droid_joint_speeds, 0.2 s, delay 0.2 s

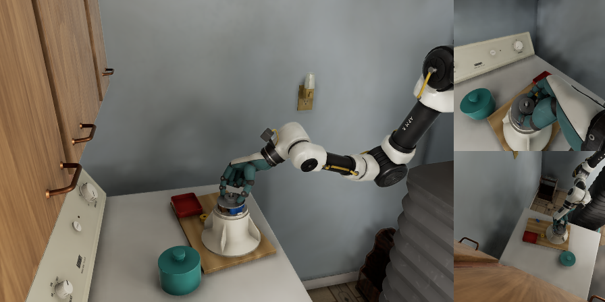R joints -3 24 117 3 -68 78, 477 -341 151, 47 34 -81, 58 -81 0, 27, tips 16 18 124, 15 75 125, 6 44 74, -10 40 66, -21 39 60. Torso joints 459. Base. Camera 693 428 634, -23 -88 -40, -97 26 0

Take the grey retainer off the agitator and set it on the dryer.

[0.00, 0.00, 0.00, 0.00, 0.00, 0.00, 0.81, -0.001, 0.016, 0.000, 0.002, -0.012, 0.000, 0.000, 0.000, 0.000, 0.000, 0.000, 0.000, 0.000, 0.000, 0.000, 0.000, 0.000, 0.000, 0.00]
